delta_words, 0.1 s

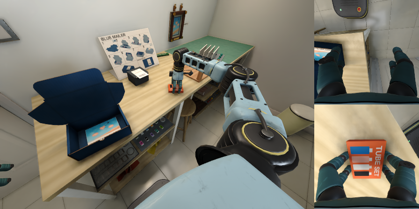R 130 453 584, 0 100 0, -3 0 -100, 70, tips 19 -43 131, 19 43 131, -19 43 131, -19 -43 131. L -426 309 10, 8 99 6, -80 10 -58, 112, tips 19 66 131, 19 -66 131, -19 -66 131, -19 66 131. Base. Head -36 47. Camera 1269, 0 73 68, 100 0 0

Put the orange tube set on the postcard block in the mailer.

R up 11 close 15t500508500i500487500m500488500r500512500 L right 0t500500500i500500500m500500499r500500500 B500500500
